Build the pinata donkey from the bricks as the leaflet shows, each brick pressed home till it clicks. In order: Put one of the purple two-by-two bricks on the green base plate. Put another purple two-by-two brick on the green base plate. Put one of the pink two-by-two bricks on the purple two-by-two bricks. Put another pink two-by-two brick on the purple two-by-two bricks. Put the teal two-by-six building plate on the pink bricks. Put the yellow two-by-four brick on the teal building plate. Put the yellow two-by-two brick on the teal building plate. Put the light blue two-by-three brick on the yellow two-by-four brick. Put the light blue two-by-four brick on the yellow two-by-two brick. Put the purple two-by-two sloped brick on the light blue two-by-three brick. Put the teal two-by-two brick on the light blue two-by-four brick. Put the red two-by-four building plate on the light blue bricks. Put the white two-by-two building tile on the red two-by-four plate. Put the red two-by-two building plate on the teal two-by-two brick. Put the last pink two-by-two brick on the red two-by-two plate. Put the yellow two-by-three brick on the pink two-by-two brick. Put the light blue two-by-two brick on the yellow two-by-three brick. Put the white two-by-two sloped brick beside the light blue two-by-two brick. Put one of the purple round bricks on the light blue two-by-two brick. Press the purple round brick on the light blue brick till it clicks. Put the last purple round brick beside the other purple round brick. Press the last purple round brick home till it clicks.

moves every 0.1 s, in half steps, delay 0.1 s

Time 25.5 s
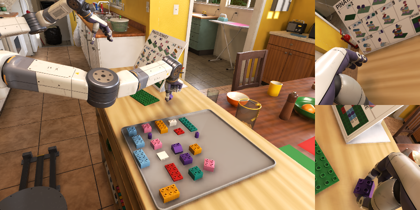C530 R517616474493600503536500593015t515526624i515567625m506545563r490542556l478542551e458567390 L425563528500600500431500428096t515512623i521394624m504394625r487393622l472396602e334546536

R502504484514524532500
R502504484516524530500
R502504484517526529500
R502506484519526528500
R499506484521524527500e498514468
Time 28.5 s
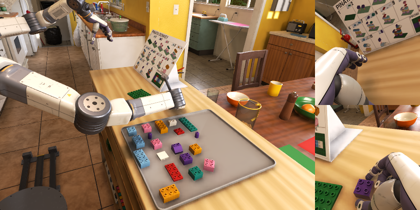C530 R515621467455568558578500562026t515519624i515575626m506544572r490540563l479539558e454580374 L425563528500600500431500428096t515512623i521394624m504394625r487393622l472396602e335546536

R500490500m500500502r500500502l500500501
R500474500499500498500r500500502
R500462500491500494500m500500501
R498462501480500484500r500500502
R496470505471500478500
R494478506468500473500
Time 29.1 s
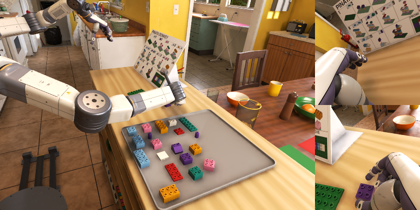C530 R515616467457573554578500562026t515519624i515575626m506544574r490540565l479539559e455576372 L425563528500600500431500428096t515512623i521394624m504394625r487393622l472396602e335546536

R496484508468500473500
R496486505468500473500e511462502
R496488505466500475500e510462508
R494490506466500475500
R494492506466500475500
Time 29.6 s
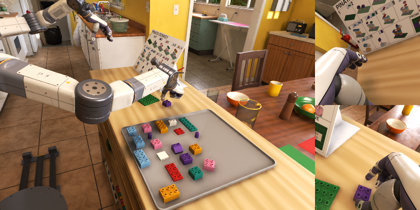C530 R515612467475592532578500562026t515519624i515575626m506544574r490540566l479539559e457567371 L425563528500600500431500428096t515512623i521394624m504394625r487393622l472396602e335546536

R496496508468500473500
R496500508469500475500
R494504506470500477500
R496504505475500481500
hold
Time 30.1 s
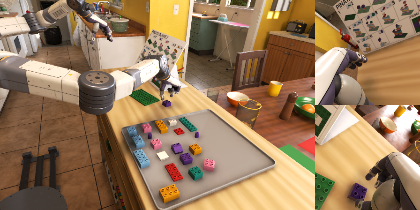C530 R514612468495600507578500562026t515519624i515575626m506544574r490540566l479539559e459563376 L425563528500600500431500428096t515512623i521394624m504394625r487393622l472396602e334546536

hold
hold
hold
Rt500497501i501504501m500500504
Rt500487502i502513502m499502520
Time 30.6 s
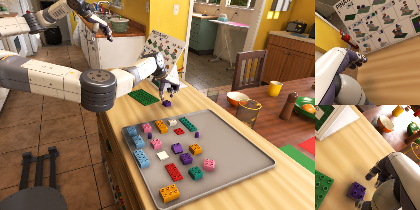C530 R514612468500600500578500562026t515519624i515575626m506544574r490540566l479539559e459563377 L425563528500600500431500428096t515512623i521394624m504394625r487393622l472396602e334546536

Rt500477500i505522500m498523541
Rt501474498i506525498m500555545
Rt501480497i506518497m501554531
Ri505510498m502541511
Rt500496499m501519500
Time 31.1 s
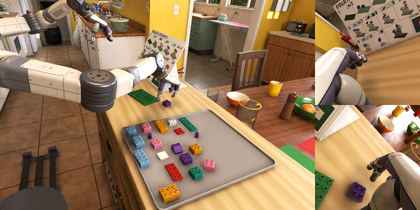C530 R514612468500600501578500562088t515492624i521603625m505588625r490540566l479539559e459563377 L425563528500600500431500428096t515512623i521394624m504394625r487393622l472396602e334546536

hold
Rt500505501i500494501m500495499
Rt500511501i500488501m500488500
Rt500513501i500488500m500488500
Rt500513500m500488500
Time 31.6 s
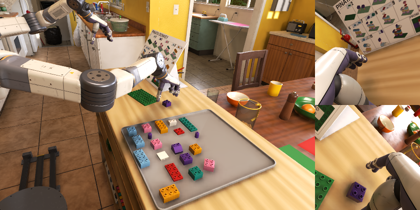C530 R514612468500600501578500562091t515493624i523599626m506599625r490540566l479539559e459563377 L425563528500600500431500428096t515512623i521394624m504394625r487393622l472396602e334546536

Rt500512500i500493499m500488500
Rt500513500i500488500m500488500
Rt500513500i500487500m500488500
Rt500511500i500488500m500490500
Rt500503500i500495500m500495500
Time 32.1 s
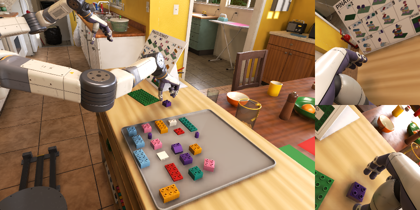C530 R514612468500600501578500562054t515513624i524582625m506581625r490540566l479539559e459563377 L425563528500600500431500428096t515512623i521394624m504394625r487393622l472396602e334546536

Rt500502500i500496500m500497500
Rt500499500i500499500
Rt500509499i500495500m500495499r500500499l500500499
Rt500502500i500499500m500499500r499500500l501500500
Rt500510498i500495499m500495499r500500499l500500499
Rt500498500i500501500m500502500r500500501l500500501
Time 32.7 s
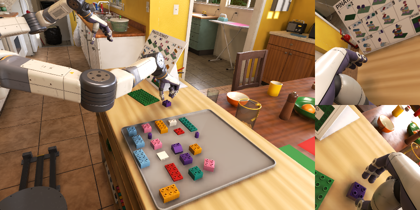C530 R514612468500600501578500562036t515522624i523573625m506572625r490540566l479539559e459563377 L425563528500600500431500428096t515512623i521394624m504394625r487393622l472396602e334546536

hold
Rm500503501
R499498498
hold
Rr500500499
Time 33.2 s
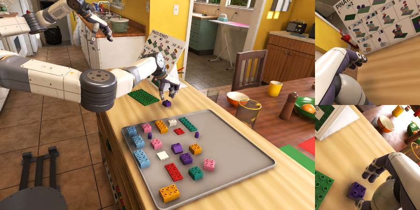C530 R514612468500600500578500562039t515520624i523574625m506574625r490540567l478539560e459563377 L425563528500600500431500428096t515512623i521394624m504394625r487393622l472396602e334546536

R502500499
hold
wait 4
R500500500499498498500
hold
hold
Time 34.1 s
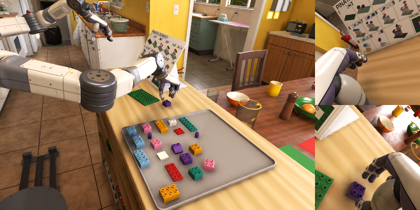C530 R514612467500600500578500563039t515520624i523574625m506574626r490540566l478539560e459563377 L425563528500600500431500428096t515512623i521394624m504394625r487393622l472396602e334546536

hold
hold
R499498498
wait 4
R500522500
R500540500
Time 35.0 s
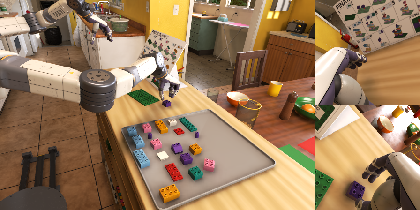C530 R514612467501600500578500563039t515520624i523574625m506574626r490540566l478539560e459563377 L425563528500600500431500428096t515512623i521394624m504394625r487393622l472396602e334546536

R500546500
R501532502
R500516500
hold
hold
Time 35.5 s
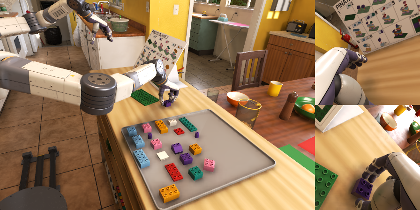C530 R514619467500600500578500563039t515520624i523574625m506574626r490540566l478539560e458566377 L425563528500600500431500428096t515512623i521394624m504394625r487393622l472396602e334546536

R500500500
hold
Rt500504500i500495500m500495500
hold
Ri500495500m500495500
Rt500503500i500495500m500494500
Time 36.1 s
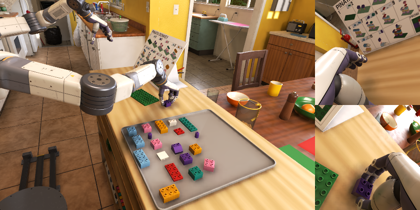C530 R514619467501600500578500563032t515523624i523569625m506570626r490540566l478539560e458566377 L425563528500600500431500428096t515512623i521394624m504394625r487393622l472396602e334546536

Rt500503500i500495500
Rt500498500i500495500m500497500
Rt500504499i500499499m500498498l500500499
Rt500511498i499497499m500496498r500500497l501500498
Rt501517496i499496498m500495497l501500497
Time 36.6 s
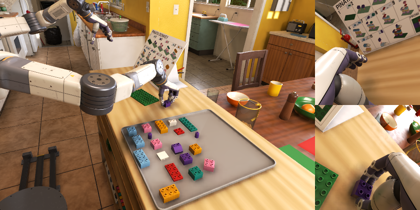C530 R514619467501600500578500563029t515522624i524566625m506566625r490540566l478539559e458566377 L424563528500600500431500428096t515512623i521394624m504394625r487393622l472396602e334546536

Rt501515497m500495498r500500497
Ri500493498m500493498r500500497l501500497
Rr500500497
Rr500500497l501501498
Rr500500497l500500498
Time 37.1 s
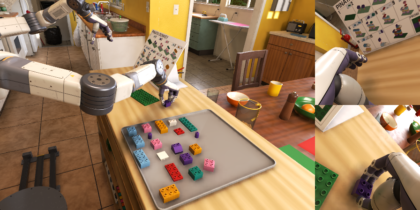C530 R514619467500600500578500563027t515525624i524566625m507567625r490540561l479539555e458566377 L425563528500600500431500428096t515512623i521394624m504394625r487393622l472396602e334546536

R500490500
R500472500r500501497l500500498
R489452505e505476497
R467440512
R439446524501498502500r499501499l500501499
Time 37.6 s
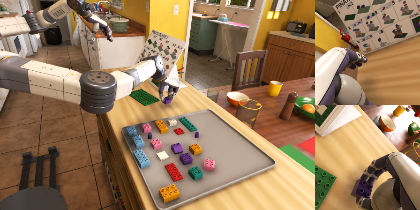C530 R513613468501600500578499563027t515525624i524566625m507567625r491541557l479539553e459564377 L425563528500600500431500428096t515512623i521394624m504394625r487393622l472396602e334546536

R415464535501496502500
R409488537
R417506534500496500500t502514497r500501499l500501499
R439518524
R462526516500498500500
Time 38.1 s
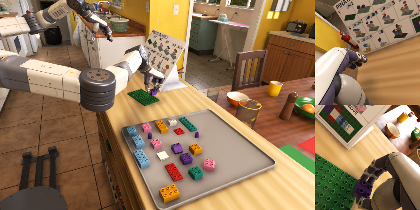C530 R495608475500600501576499565027t516525624i524566625m507567625r490542556l478541551e459562377 L424563528500600500431500428096t515512623i521394624m504394625r487393622l472396602e335546536

R484522506
R494514502
R500504500
hold
hold
R501508502
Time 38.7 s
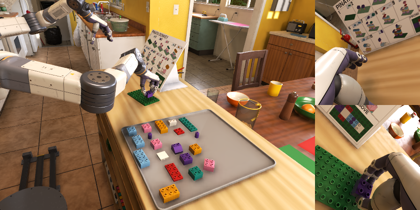C530 R491612476500600501576499565027t516525624i524566625m507567625r490542556l478541551e459564377 L425563528500600500431500428096t515512623i521394624m504394625r487393622l472396602e335546536

R503518501500502500500
R503524501
R503524501e499502503
R501518502
R501512502
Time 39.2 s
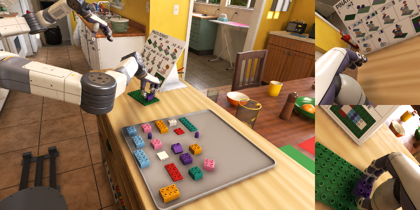C530 R492616477500600501577499564027t516525624i524566625m507567625r490542556l478541551e458565378 L425563528500600500431500428096t515512623i521394624m504394625r487393622l472396602e335546536

R500506500
hold
hold
R500510500t501518495i498491498m499491497
R500516500t503531488i497484495m499485494r500500501l500500501
R500522500t504542481i497479493m499480491
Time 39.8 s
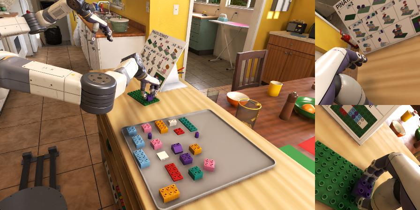C530 R492617477501600501577499564027t516525624i524566625m506566625r490542556l478541551e458565378 L424563528500600500431500428096t515512623i521394624m504394625r487393622l472396602e334546536

R502526499i497479492m499480491r500501500
R502526499i497478492m499479491l500501499
R502520499t505541481
R502512499i498478492
R502504499
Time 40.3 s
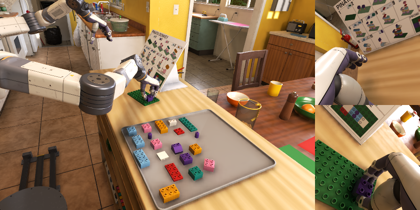C530 R492618477501600502577498564025t516526624i523566625m508566625r490543556l478542551e458566378 L424562528500600500431500428096t515512623i521394624m504394625r487393622l472396602e334546536

hold
R501504502
R500504500
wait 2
R500502500t502523493i498489497m498489496
R500500500t500501500i500499500m500499500
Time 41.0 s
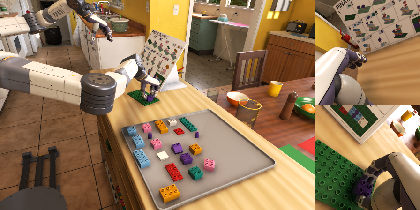C530 R492618477501600501577499564026t516526624i524566625m508566625r490543556l478542551e458566378 L424563528500600500431500428096t515512623i521394624m504394625r487393622l472396602e334546536

Rt500498500i500502500m500502500
R500498500t500496500i500504500m501504500
R500480500t500493500i500508500m500508500r500499502l500499501
R502460496t499494500i500508500m499507500r500500504l501498504
R509444474499504498500t499497500i500504500m498504500r500498506l500499503
R518442445499508498500t499500500r500499503l501498505
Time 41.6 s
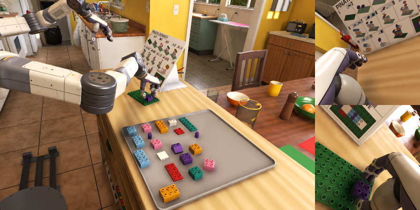C530 R492614477500600501577499564040t516519624i524574625m508574626r490542558l478541552e458565378 L425563528500600500431500428096t515512623i521394624m504394625r487393622l472396602e334546536

R529450413500510500500i500499500m499499500r500497504l500500503
R535462395501510502500t500501500r500498503l500500503
R539476385499510503500t500501500l500500502e483472410
R540482384498510501500r500500502e478470409
R539488385498508501500r500501502l501499502
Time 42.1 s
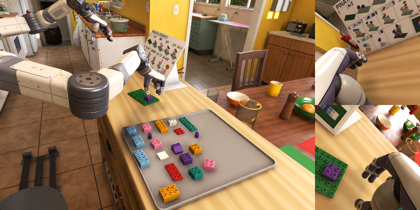C530 R498604457500600501581499558041t515519624i524574625m506574626r490539564l478540557e457559362 L425563528500600500431500428096t515512623i521394624m504394625r487393622l472396602e334546536

R539490385500508500500
R539494382500508500500
R540496384500510500500
R540498384500510500500
R539502385500510500500
